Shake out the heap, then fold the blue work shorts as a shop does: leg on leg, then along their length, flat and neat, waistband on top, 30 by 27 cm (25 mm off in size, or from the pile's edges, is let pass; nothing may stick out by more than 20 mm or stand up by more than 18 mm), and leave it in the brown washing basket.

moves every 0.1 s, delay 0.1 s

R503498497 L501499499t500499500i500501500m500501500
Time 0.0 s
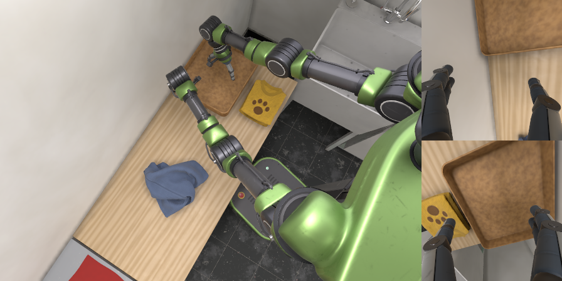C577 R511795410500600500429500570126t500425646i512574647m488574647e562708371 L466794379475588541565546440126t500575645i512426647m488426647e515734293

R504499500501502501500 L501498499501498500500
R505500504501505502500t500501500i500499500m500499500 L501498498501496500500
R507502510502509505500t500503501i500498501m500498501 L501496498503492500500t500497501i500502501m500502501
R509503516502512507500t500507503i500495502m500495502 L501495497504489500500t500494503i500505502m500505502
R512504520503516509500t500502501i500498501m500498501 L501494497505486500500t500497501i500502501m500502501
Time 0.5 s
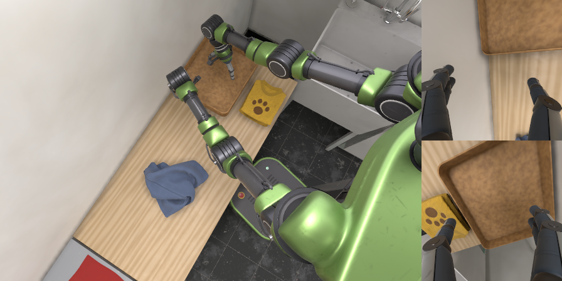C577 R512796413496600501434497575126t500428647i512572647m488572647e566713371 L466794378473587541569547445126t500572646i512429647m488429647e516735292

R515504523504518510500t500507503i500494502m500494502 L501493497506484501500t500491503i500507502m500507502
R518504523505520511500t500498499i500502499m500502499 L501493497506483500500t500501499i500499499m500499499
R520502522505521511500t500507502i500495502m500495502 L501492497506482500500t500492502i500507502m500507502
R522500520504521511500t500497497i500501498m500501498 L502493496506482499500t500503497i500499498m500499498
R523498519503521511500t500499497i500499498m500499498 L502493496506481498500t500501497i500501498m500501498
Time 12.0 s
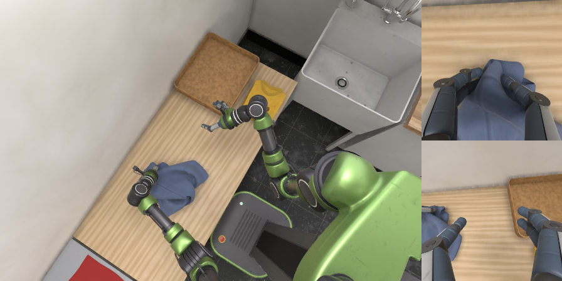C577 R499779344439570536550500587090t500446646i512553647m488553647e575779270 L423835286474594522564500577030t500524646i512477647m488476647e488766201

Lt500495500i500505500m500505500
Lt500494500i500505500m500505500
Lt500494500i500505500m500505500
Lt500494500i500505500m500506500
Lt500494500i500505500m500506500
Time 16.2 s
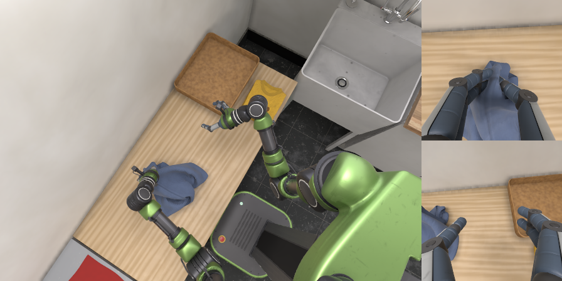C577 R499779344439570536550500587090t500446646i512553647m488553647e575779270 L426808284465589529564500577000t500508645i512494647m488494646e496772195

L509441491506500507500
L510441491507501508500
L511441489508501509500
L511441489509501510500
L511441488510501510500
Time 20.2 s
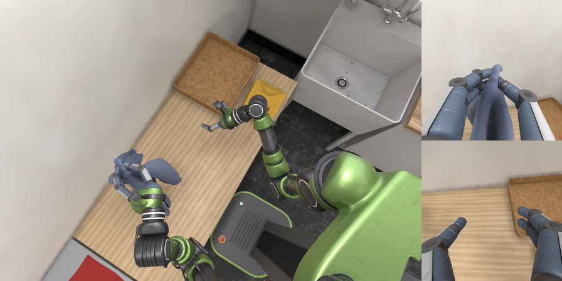C577 R499779344439570536550500587090t500446646i512553647m488553647e575779270 L439690274430517570571500571000t500508645i512494647m488494646e484763205

hold
hold
hold
hold
hold
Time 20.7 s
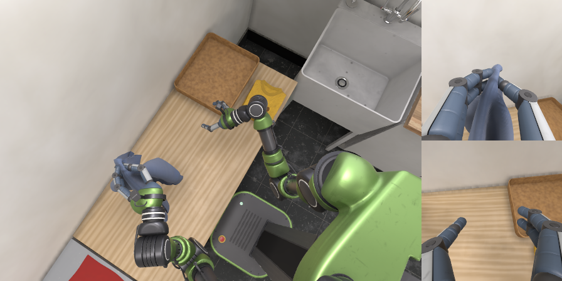C577 R499779344439570536550500587090t500446646i512553647m488553647e575779270 L439690273430517570571500571000t500508645i512494647m488494646e484763205

hold
hold
hold
hold
hold
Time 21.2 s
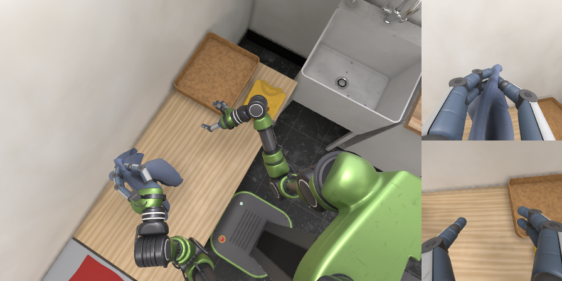C577 R499779344439570536550500587090t500446646i512553647m488553647e575779270 L439690274430517570571500571000t500508645i512494647m488494646e484763205

hold
hold
hold
hold
hold
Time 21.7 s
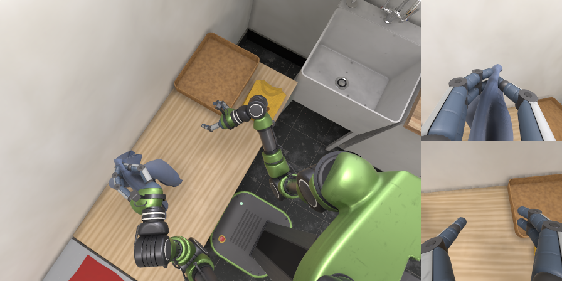C577 R499779344439570536550500587090t500446646i512553647m488553647e575779270 L439690274430517570571500571000t500508645i512494647m488494646e484763205

hold
hold
hold
hold
hold
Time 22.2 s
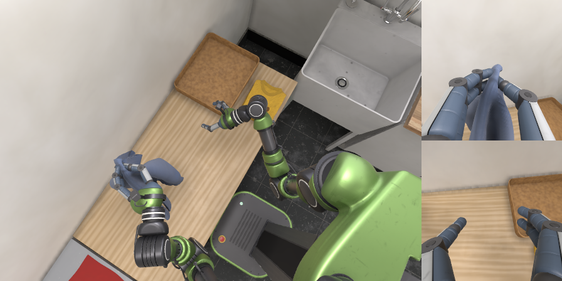C577 R499779344439570536550500587090t500446646i512553647m488553647e575779270 L439690274430517570571500571000t500508645i512494647m488494646e484763205

hold
hold
hold
hold
hold
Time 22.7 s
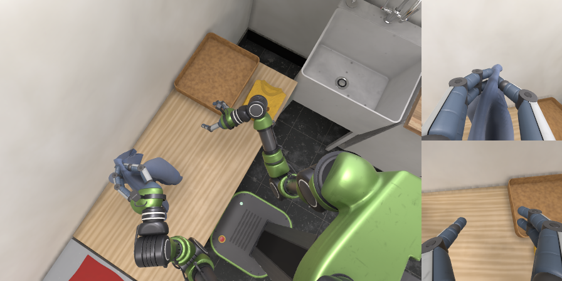C577 R499779344439570536550500587090t500446646i512553647m488553647e575779270 L439690274430517570571500571000t500508645i512494647m488494646e484763205

hold
hold
hold
hold
hold
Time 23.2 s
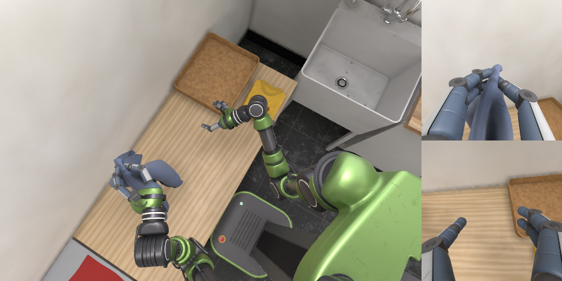C577 R499779344439570536550500587090t500446646i512553647m488553647e575779270 L439690274430517570571500571000t500508645i512494647m488494646e484763205

hold
hold
hold
hold
hold
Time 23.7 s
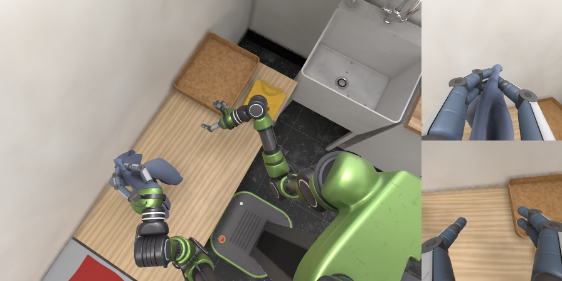C577 R499779344439570536550500587090t500446646i512553647m488553647e575779270 L439690274430517570571500571000t500508645i512494647m488494646e484763205

hold
hold
hold
hold
hold
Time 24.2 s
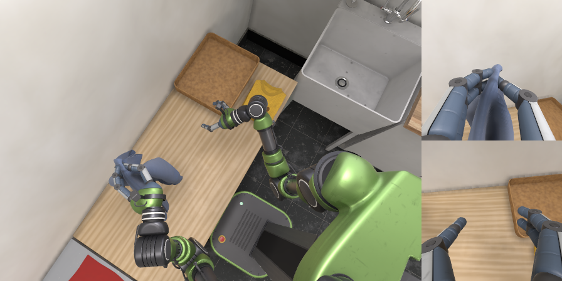C577 R499779344439570536550500587090t500446646i512553647m488553647e575779270 L439690274430517570571500571000t500508645i512494647m488494646e484763205

hold
hold
hold
hold
hold
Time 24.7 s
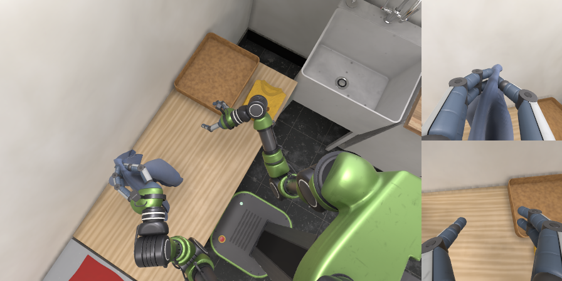C577 R499779344439570536550500587090t500446646i512553647m488553647e575779270 L439690274430517570571500571000t500508645i512494647m488494646e484763205

hold
hold
hold
hold
hold
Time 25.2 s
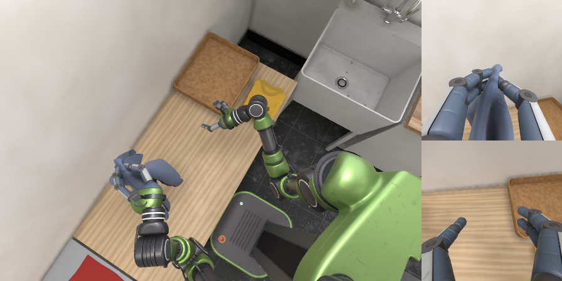C577 R499779344439570536550500587090t500446646i512553647m488553647e575779270 L439690274430517570571500571000t500508645i512494647m488494646e484763205

hold
hold
hold
hold
hold
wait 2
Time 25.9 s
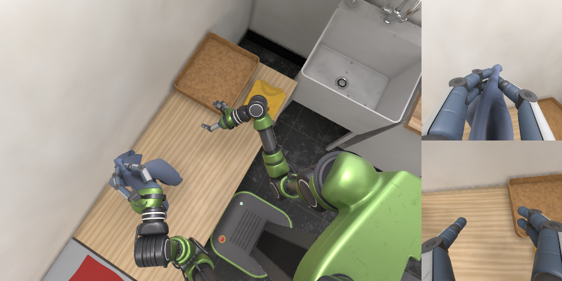C577 R499779344439570536550500587090t500446646i512553647m488553647e575779270 L439690274430517570571500571000t500508645i512494647m488494646e484763205

hold
hold
hold
R498497494501498502500t500501500 L501499498500502500500
R496494489501495504500t500505500i500497500m500497500 L500500497500505500500
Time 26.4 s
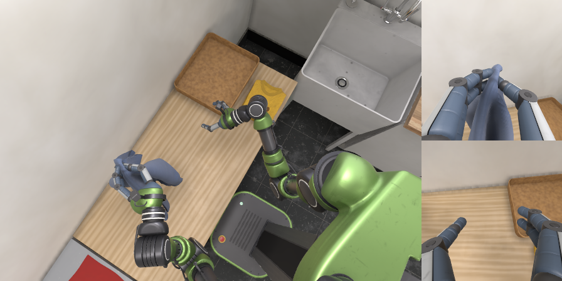C577 R499778344438570535550500587090t500446646i512553647m488553647e575779270 L439690274431517570571500571000t500508645i512494647m488494646e484763205

R492491481502492507500t500502500i500499500m500499500 L498501495500509500500
R489487476502489509500t500508500i500494500m500494500 L497501493500512500500
R486485471503487511500t500502500i500499500m500499500 L496502492500514500500
R485482468503486512500t500506500i500496500m500496500 L496502492500515500500
R485482466503485513500t500498500i500500499m500500499 L496503492500516500500
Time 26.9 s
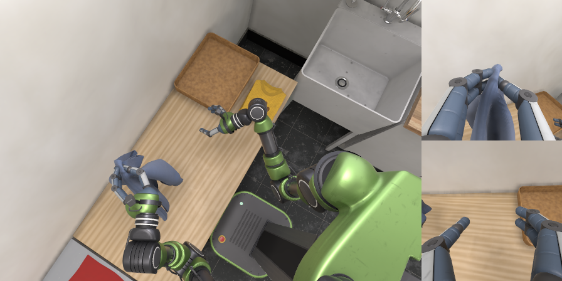C577 R494774335426561528537502593080t500452646i512549647m488549647e577779267 L438691272442518579580500559000t500508645i512494647m488494646e479763200

R486481466503485513500t500499500i500501500m500501500 L495503493500517500500
R486480466503485514500i500499500m500499500 L495502492500517500500
R487479466503485514500t500501500i500499500m500499500 L495502492500517500500
R489478466503486515500t500504500i500496500m500496500 L496502492500517500500
R491477466503486515500t500502500i500497500m500497500 L496503493500517500500
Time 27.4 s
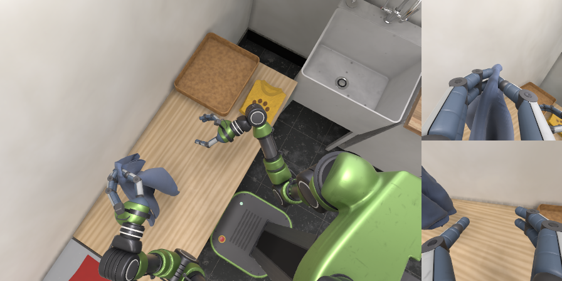C577 R489766322412546514518504598078t500452646i512548647m488548647e578780264 L436693270461518590592500540000t500508645i512494647m488494646e474761195

R493477465503486516500t500505500i500496500m500496500 L496502493500517499500
R494476465502486516500t500501500i500498500m500498500 L495502493500517500500
R496475466502487516500t500503500i500498500m500498500 L495502492500517500500
R498475467502487516500t500501500 L495503493500517500500
R500475468502488516500t500500499 L496502493500516500500
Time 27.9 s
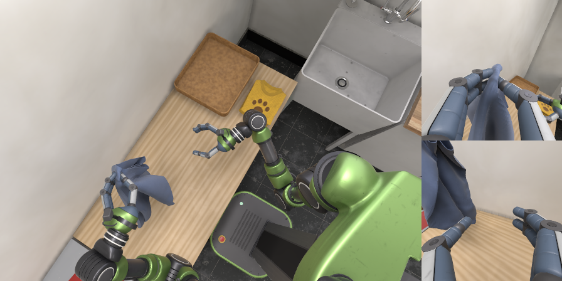C577 R486756308403526498499502600071t500456646i512544647m488544647e581779260 L434694267482518597598500518000t500508645i512494647m488494646e468758192

R501477470501489515500t500501500 L496502494500515500500
R502480475501491513500t500499500i500499500m500499500 L497501495500512500500
R502483481501493510500 L498501496500510500500
R502489488500495507500
hold
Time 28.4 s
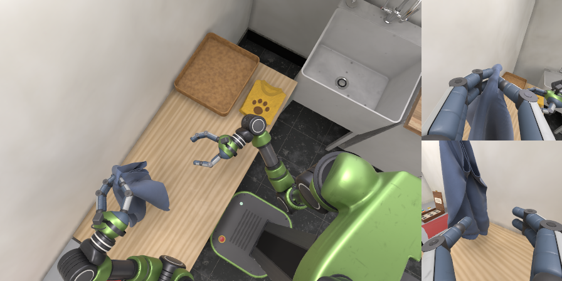C577 R486748298401510487487500599071t500456646i512544647m488544647e582779258 L433695266499517598600500502000t500508645i512494647m488494646e464755192

hold
R502499499
hold
hold
hold
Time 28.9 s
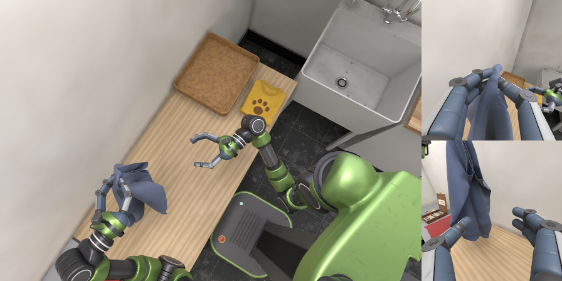C577 R486748298401509486486500599071t500455646i512544647m488544647e582779258 L433695266499517598600500501000t500508645i512494647m488494646e464755192

hold
L502499499
R501499500
hold
hold
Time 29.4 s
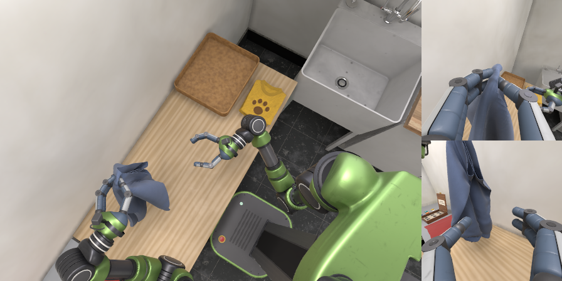C577 R486748298401509486486500599071t500455646i512544647m488544647e582779258 L433695266499517598600500501000t500508645i512494647m488494646e464755192

L502499500
hold
hold
hold
hold
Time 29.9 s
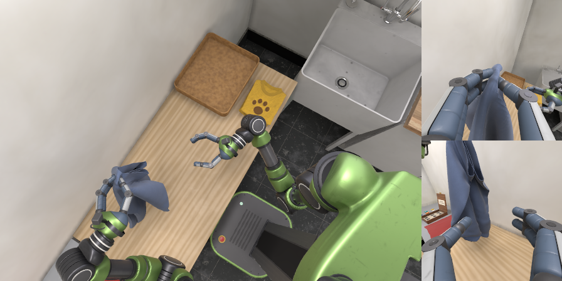C577 R486748298401509486486500599071t500455646i512544647m488544647e582779258 L433695266499517598600500501000t500508645i512494647m488494646e464755192

hold
hold
hold
hold
hold
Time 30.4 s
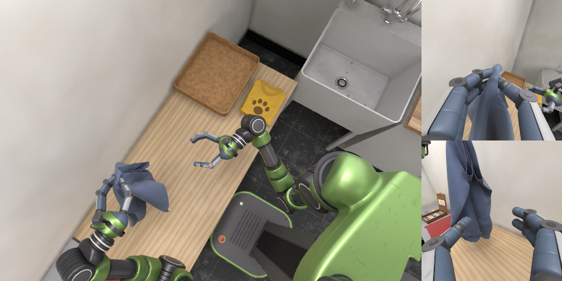C577 R486748298401509486486500599071t500455646i512544647m488544647e582779258 L433695266499517598600500501000t500508645i512494647m488494646e464755192

hold
hold
hold
hold
hold
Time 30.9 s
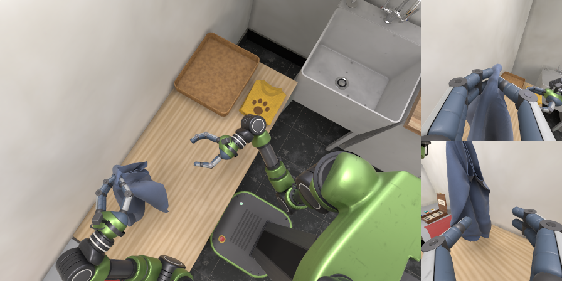C577 R486748298401509486486500599071t500455646i512544647m488544647e582779258 L433695266499517598600500501000t500508645i512494647m488494646e464755192

hold
hold
hold
hold
hold
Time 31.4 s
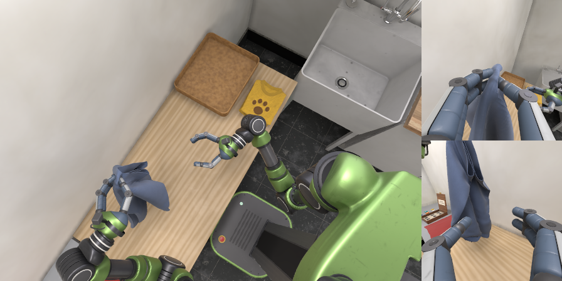C577 R486748298401509486486500599071t500455646i512544647m488544647e582779258 L433695266499517598600500501000t500508645i512494647m488494646e464755192

hold
hold
hold
hold
hold
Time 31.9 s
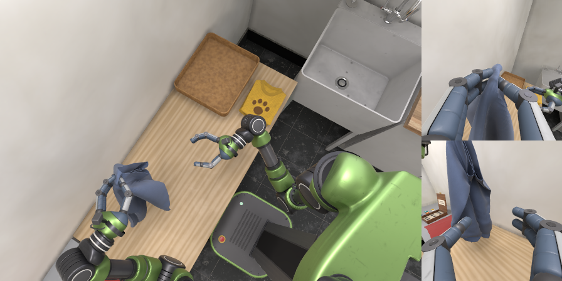C577 R486748298401509486486500599071t500455646i512544647m488544647e582779258 L433695266499517598600500501000t500508645i512494647m488494646e464755192

hold
hold
hold
hold
hold
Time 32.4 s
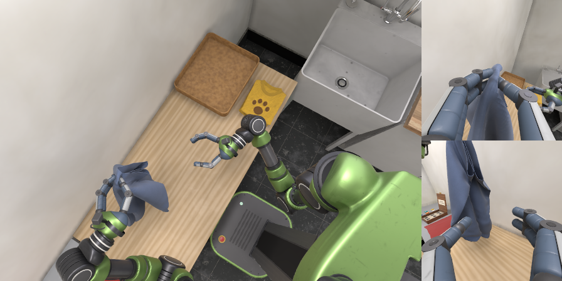C577 R486748298401509486486500599071t500455646i512544647m488544647e582779258 L433695266499517598600500501000t500508645i512494647m488494646e464755192

hold
hold
hold
hold
hold
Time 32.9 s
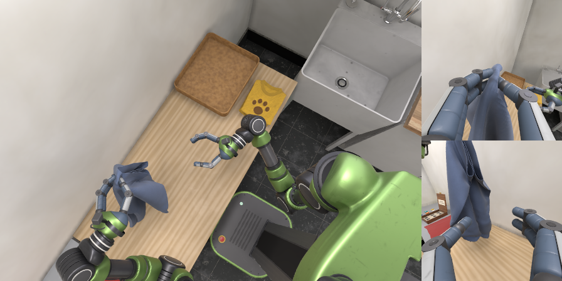C577 R486748298401509486486500599071t500455646i512544647m488544647e582779258 L433695266499517598600500501000t500508645i512494647m488494646e464755192

hold
hold
hold
hold
hold
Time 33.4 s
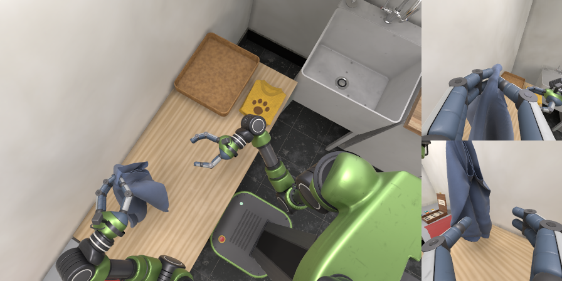C577 R486748298401509486486500599071t500455646i512544647m488544647e582779258 L433695266499517598600500501000t500508645i512494647m488494646e464755192

hold
hold
hold
hold
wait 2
R495497498500499501500t500502500i500498500m500498500
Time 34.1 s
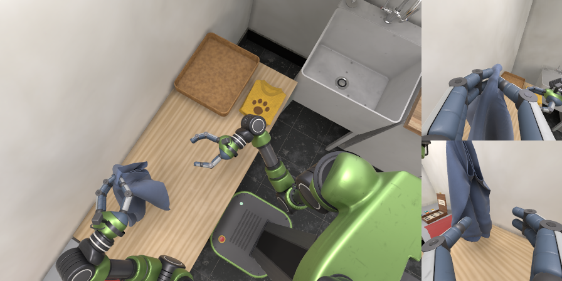C577 R486748298401509486486500599071t500455646i512544647m488544647e582779258 L433695266499517598600500501000t500508645i512494647m488494646e464755192

R489494496500498502500t500508500i500494500m500494500
R479490494500497503500t500505500i500495500m500495500
R472487492499496505500t500505500i500495500m500495500
R466485490499494506500t500505500i500495500m500495500
R462483488499493507500t500505500i500495500m500495500
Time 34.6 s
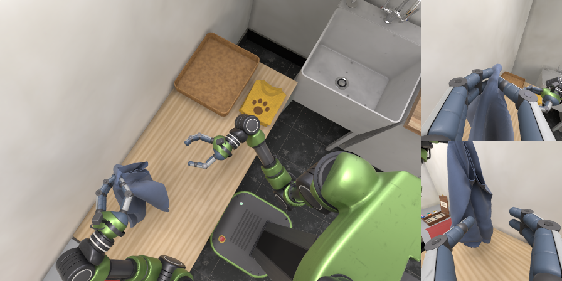C577 R478744296402504482482500598058t500462646i512537647m488537647e579780263 L433695266499517598600500501000t500508645i512494647m488494646e464755192

R460482488499493507500t500505500i500495500m500495500 L501498499500501500500
R459481488499493507500t500505500i500491500m500491500
R461482488499494506500t500505500i500495500m500495500
R464483489499494506500t500505500i500495500m500495500 L502499499
R470485490499495505500t500505500i500495500m500495500
